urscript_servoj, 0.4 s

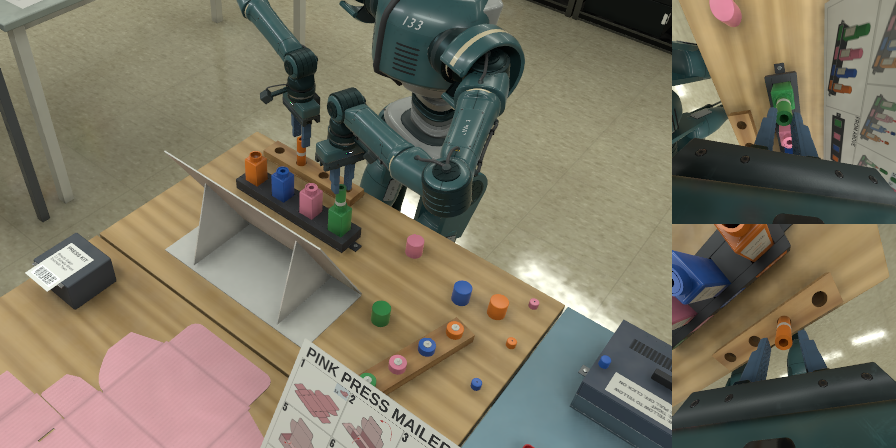R joints 85 39 -110 133 -109 75 96, 285 -119 957, -1 1 -100, 0 -100 -1, 39. L joints 78 45 -90 132 -102 91 -3, 317 139 1012, 1 2 -100, 100 0 1, 21. Torso joints 497. Base. Camera 934 1147 2050, -37 -61 -70, -88 48 4
servoj([1.4896, 0.6889, -1.9270, 2.3181, -1.8983, 1.3051, 1.6785]) # right
rq_move(164) # right
servoj([1.3688, 0.7777, -1.5626, 2.2980, -1.7793, 1.5895, -0.0470]) # left
rq_move(207) # left
set_torso([0.497])
set_base([0.000, 0.000, 0.0000])

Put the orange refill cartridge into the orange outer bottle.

servoj([1.4898, 0.6898, -1.9271, 2.3182, -1.8989, 1.3049, 1.6782]) # right
rq_move(254) # right
servoj([1.2850, 0.7745, -1.6264, 2.2622, -1.9067, 1.5272, -0.0629]) # left
rq_move(255) # left
set_base([0.000, 0.000, 0.0003])
